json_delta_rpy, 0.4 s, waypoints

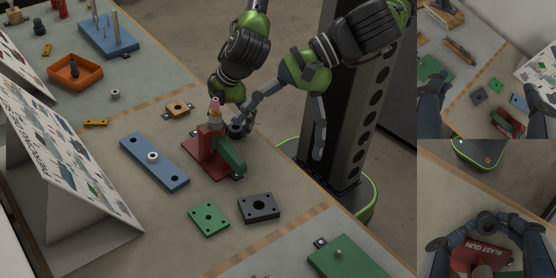R 498 138 23, -12 17 -98, -53 82 21, 34, tips 0 -26 145, 12 25 147, -12 26 147. L 612 391 252, 61 20 -77, 51 -84 19, 126, tips 0 75 145, 12 -74 147, -12 -74 147. Base. Camera 1070 819 823, -43 -59 -69, -81 59 0

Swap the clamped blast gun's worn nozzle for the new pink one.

{"right": {"position": {"x": 0.2, "y": 0.8, "z": 21.1}, "grip": 0.13, "thumb": {"thumb_x": 0.0, "thumb_y": 21.0, "thumb_z": -8.4}, "index": {"index_x": 0.0, "index_y": -16.0, "index_z": -5.4}, "middle": {"middle_x": 0.0, "middle_y": -17.8, "middle_z": -6.1}}, "left": {"position": {"x": -0.1, "y": -0.1, "z": 0.0}, "rotation": {"roll": -0.1, "pitch": 0.0, "yaw": 0.0}}}
